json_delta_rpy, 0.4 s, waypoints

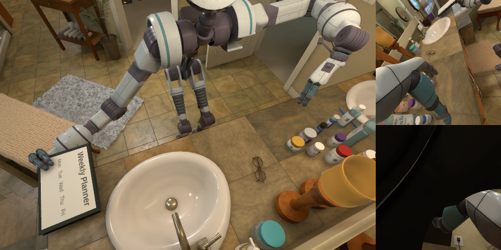R 385 -803 63, 80 56 23, -19 -13 97, 21, tips 22 37 152, 30 78 154, 6 79 154. L 501 394 154, 6 12 -99, -42 91 8, 119, tips 21 14 152, 30 -130 154, 6 -130 154. Camera 852 -385 788, -52 21 -83, 38 93 0

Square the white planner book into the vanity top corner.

{"right": {"position": {"x": 1.9, "y": -1.1, "z": -1.9}, "rotation": {"roll": 0.2, "pitch": -0.2, "yaw": 0.4}, "grip": 0.05, "thumb": {"thumb_x": 3.9, "thumb_y": 31.3, "thumb_z": -11.8}, "index": {"index_x": -0.6, "index_y": -21.2, "index_z": -7.9}, "middle": {"middle_x": 0.7, "middle_y": -10.1, "middle_z": -4.3}}, "left": {"position": {"x": -0.4, "y": 1.2, "z": -0.2}, "thumb": {"thumb_x": 0.0, "thumb_y": -0.1, "thumb_z": 0.0}, "index": {"index_x": 0.7, "index_y": 0.5, "index_z": 0.1}}}
